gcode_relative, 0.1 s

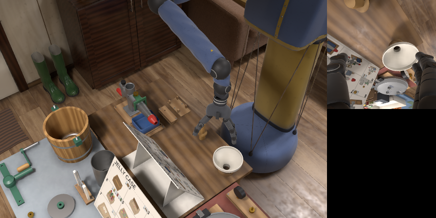R 733 182 178, 25 17 -95, -59 81 -1, 152, tips 0 -93 177, 15 91 178, -15 91 178. Base. Camera 1585 859 1621, -41 -51 -76, -75 66 -3

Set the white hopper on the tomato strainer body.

G91 G1 X-4.4 Y21.2 Z-2.6 A0.5 B-0.4 C-0.5 S152.3
